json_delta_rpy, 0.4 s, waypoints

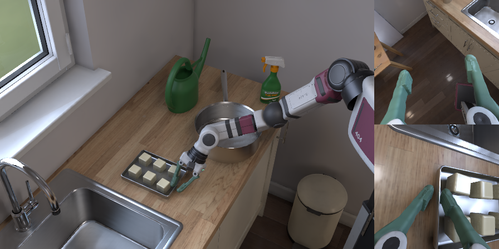R 575 -297 21, 59 22 -77, 57 -79 21, 14. L 241 277 539, 63 25 -73, 32 -95 -4, 100. Camera 824 693 1267, -20 -70 -68, -96 27 1

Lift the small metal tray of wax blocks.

{"right": {"position": {"x": 0.2, "y": 0.0, "z": -0.2}, "grip": 0.00}, "left": {"position": {"x": -0.3, "y": -0.4, "z": 0.1}}}
